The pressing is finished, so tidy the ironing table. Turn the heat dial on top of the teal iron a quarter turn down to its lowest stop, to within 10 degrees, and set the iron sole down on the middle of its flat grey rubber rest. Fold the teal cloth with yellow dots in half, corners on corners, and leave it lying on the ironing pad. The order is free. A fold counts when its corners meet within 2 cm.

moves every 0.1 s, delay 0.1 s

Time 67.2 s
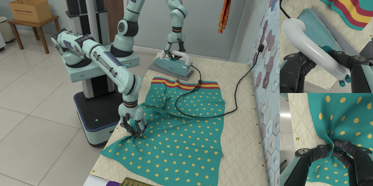C539 R494692415501600499595499469000t500504672i515527677m485522677e437615484 L558671562499600500405499468016t500518675i515480677m485479677e519549621

L500504500500484499500i500500501
L500504500500482499500t500502501m500500501
L500504500501481500500i500499500
L500504500501481500500t500503501m500499500
L500504500500481500500i500498500m500499500
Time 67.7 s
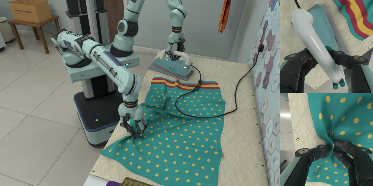C539 R494692415501600499595499469000t500504672i515527677m485522677e437615484 L558671562500600500421500439016t500518674i515479677m485479677e519549621

L500504500500481500500t500504502
L500504500500481500500t500505502
L500504500501481500500m500499501
L499504500501481499500
L499504500501480500500t500504502
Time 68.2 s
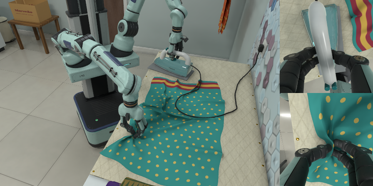C539 R494692415501600499595499469000t500504672i515527677m485522677e437615484 L559671562500600500443500418018t500518674i515478677m485478678e519549621

L499504500500480500500
L500504500500481500500
L500504500500481500500
L500504500501481500500
L499504500501481500500
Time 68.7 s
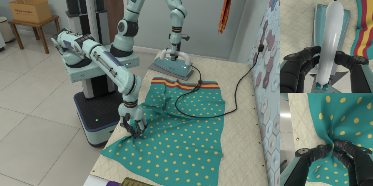C539 R494692415501600499595499469000t500504672i515527677m485522677e437615484 L559671562500600500477500403017t500517674i515478677m485477678e518549621

L499504500501481500500
L499504500501480500500
L499504500501480500500
L499504500500481500500
L499504500500484500500
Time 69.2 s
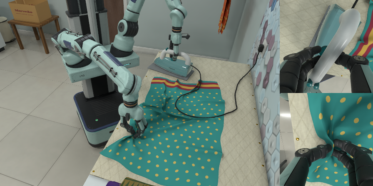C539 R494692415501600499595499469000t500504672i515527677m485522677e437615484 L558671562500600499512499401018t500517674i515478677m485477678e518549621

L500504500501487500500
L501504500501491500500
L500504500
R500500500 L500500500500501500500
hold
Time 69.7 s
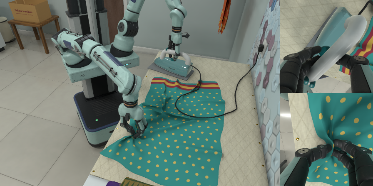C539 R494692415501600499595499469000t500504672i515527677m485522677e437615484 L559671562500600499518499402020t500519675i515478677m485475679e518549622

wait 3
Lt500502501
Lt500501500m500501500
Lm500499500
Li500499500
Lt500502501i500498500m500499500
Lm500499500
Lt500505501i500496500m500497500
Lt500513501i500493500m500493499
